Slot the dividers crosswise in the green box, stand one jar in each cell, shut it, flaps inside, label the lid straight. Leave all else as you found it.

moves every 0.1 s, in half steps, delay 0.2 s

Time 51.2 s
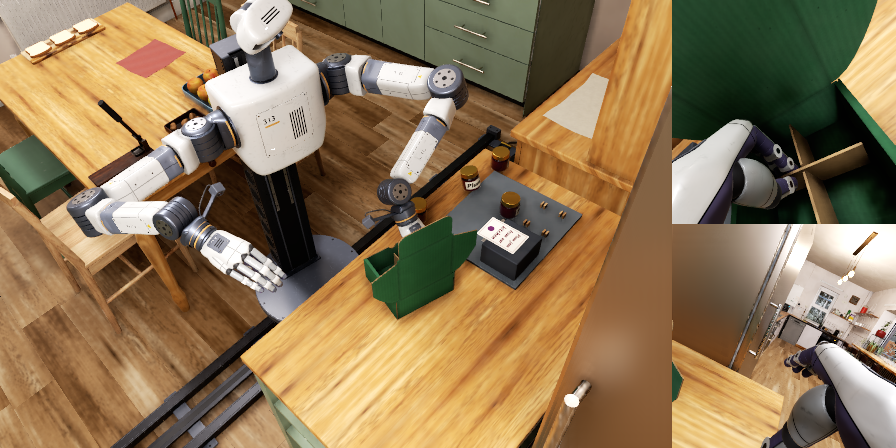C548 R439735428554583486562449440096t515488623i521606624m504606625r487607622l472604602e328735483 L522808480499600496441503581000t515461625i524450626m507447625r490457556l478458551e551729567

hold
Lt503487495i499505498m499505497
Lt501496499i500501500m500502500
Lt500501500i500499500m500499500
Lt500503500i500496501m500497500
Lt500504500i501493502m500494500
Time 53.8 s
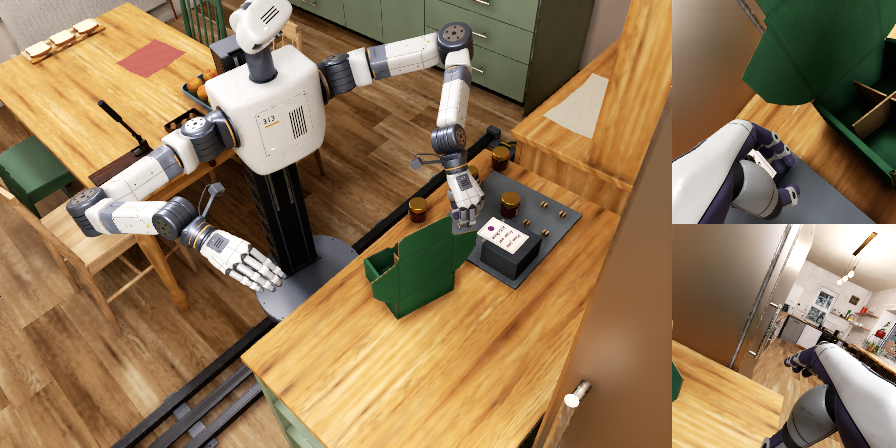C548 R439735428554583486562449440096t515488623i521606624m504606625r487607622l472604602e327735483 L555792507499600497465502594020t515470624i524435625m506436625r490459566l478461560e561724609

L573504589501524497500e487526587
L568506593499524498500
L563506596502526499500
L559508600502526499500
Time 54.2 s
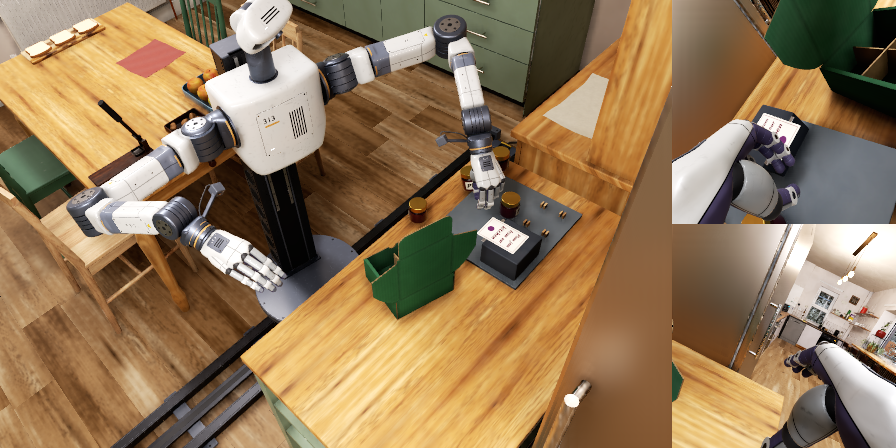C548 R439735428554583486562449440096t515488623i521606624m504606625r487607622l472604602e328735483 L571793525499600498481502598020t515470624i524435625m506436625r490459566l478461560e560729628

L552506601502526499500
L546506607502526499500
L540504608502526499500
L537506611502526499500
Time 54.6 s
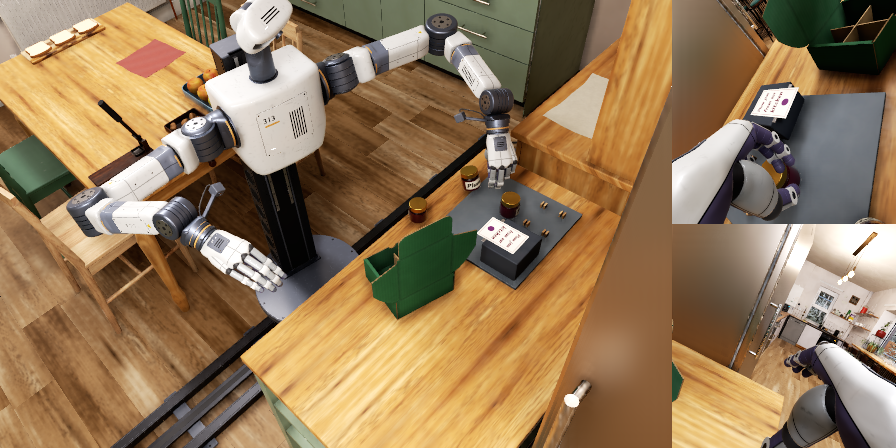C548 R439735428554583486562449440096t515488623i521606624m504606625r487607622l472604602e328735483 L582794545499600498498502600020t515470624i524435625m506436625r490459566l478461560e555735644

L534506610502524499500
L534506610502524499500
L534506610502526499500e472522534
L531506603502524499500
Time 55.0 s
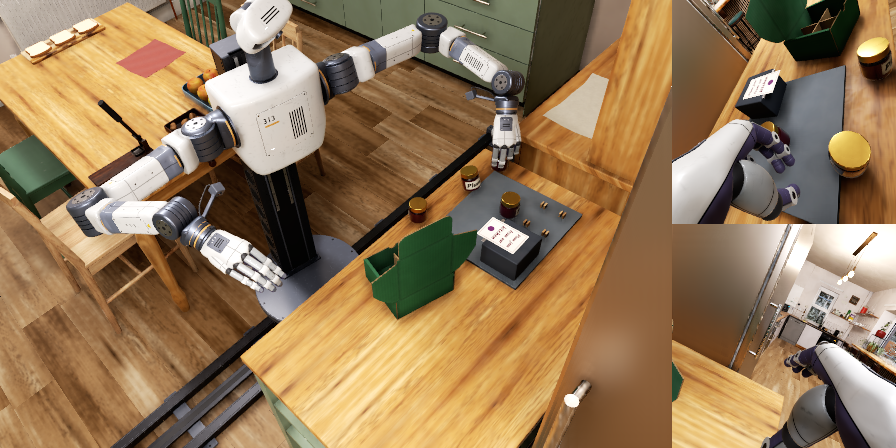C548 R439735428554583486562449440096t515488623i521606624m504606625r487607622l472604602e328735483 L590796570499600499517501598020t515470624i524435625m506436625r490459566l478461560e547741657

L519504566502516499500
L509502527
hold
hold
